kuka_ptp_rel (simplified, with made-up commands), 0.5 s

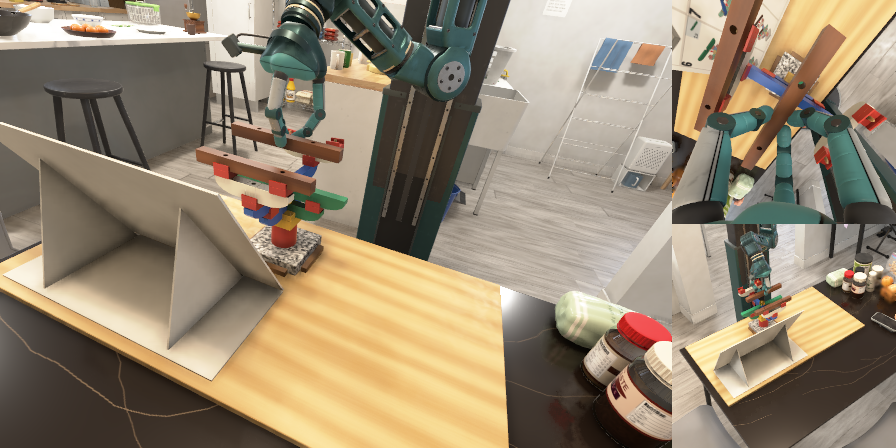R joints 57 -8 132 35 -94 136, 297 -190 263, 7 -1 -100, -100 2 -7, 15, tips 0 -23 153, 11 6 149, -11 6 149. Torso joints 831. Base. Camera 790 53 444, -81 -23 -54, -34 93 12

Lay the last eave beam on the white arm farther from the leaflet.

PTP_REL {A1 -3.07, A2 0.85, A3 -1.53, A4 -2.12, A5 1.64, A6 1.52}
GRIP(0.3)
SET_index({index_x 1.0, index_y 0.0, index_z 0.0})
SET_middle({middle_x -1.0, middle_y 0.0, middle_z 0.6})
SET_base({forward -106.5, left 0.1, turn_left -0.11})
